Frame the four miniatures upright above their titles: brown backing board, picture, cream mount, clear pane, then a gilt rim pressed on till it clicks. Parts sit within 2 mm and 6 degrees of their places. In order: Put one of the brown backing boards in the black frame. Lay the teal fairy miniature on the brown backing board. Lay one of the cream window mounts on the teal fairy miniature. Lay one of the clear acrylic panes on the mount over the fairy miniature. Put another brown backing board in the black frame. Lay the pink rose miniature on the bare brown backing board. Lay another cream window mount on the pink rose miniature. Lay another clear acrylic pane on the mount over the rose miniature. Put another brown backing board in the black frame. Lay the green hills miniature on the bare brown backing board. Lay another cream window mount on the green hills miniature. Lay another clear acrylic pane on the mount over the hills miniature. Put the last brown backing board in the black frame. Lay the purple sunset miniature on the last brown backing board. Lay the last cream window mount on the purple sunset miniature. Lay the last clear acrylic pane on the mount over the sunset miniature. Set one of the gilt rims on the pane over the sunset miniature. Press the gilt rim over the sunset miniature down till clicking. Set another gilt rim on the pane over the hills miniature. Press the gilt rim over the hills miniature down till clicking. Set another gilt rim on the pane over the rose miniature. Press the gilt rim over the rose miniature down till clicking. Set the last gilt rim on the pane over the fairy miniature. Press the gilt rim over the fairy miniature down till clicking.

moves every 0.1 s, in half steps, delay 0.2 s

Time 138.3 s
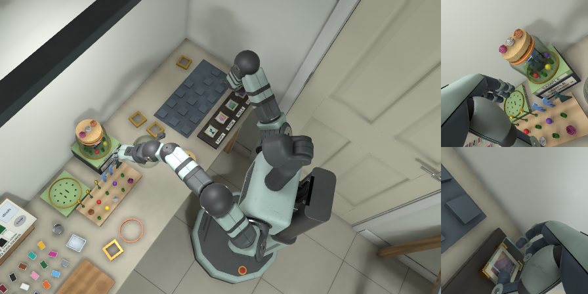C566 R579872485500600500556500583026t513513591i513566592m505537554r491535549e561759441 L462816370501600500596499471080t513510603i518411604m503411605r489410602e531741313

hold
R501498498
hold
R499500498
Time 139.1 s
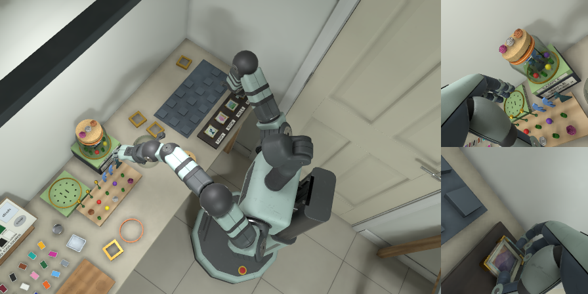C566 R579874485500600500556500583026t513513591i513566592m505537554r491535549e560761443 L462816370501600500596499471080t513510603i518411604m503411605r489410602e531741313

R501504498
R501504498
hold
hold
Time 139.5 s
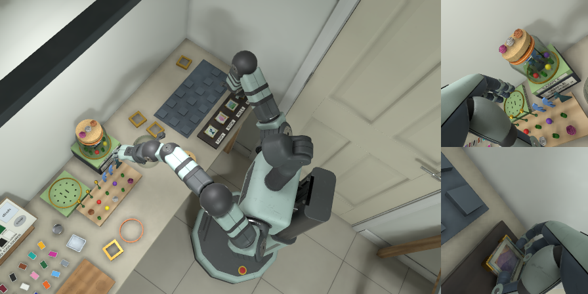C566 R579875485500600500556500583026t513513591i513566592m505537554r491535549e560762443 L462816370501600500596499471080t513510603i518411604m503411605r489410602e531741313

hold
Rt500502500i500497500
Rt499500500i500499500
Rt500499500i500501500
Rt499499500
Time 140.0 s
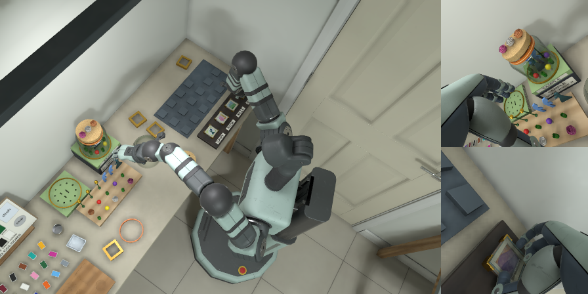C566 R579875485500600500556500583026t513513591i513566592m505537554r491535549e560762443 L462816370501600500596499471080t513510603i518411604m503411605r489410602e531741313

Rt500498500i500502500
Rt500495502i499505502m500499504r500499503
Rt500494503i499505503m500499506r500499505
Rm500499506
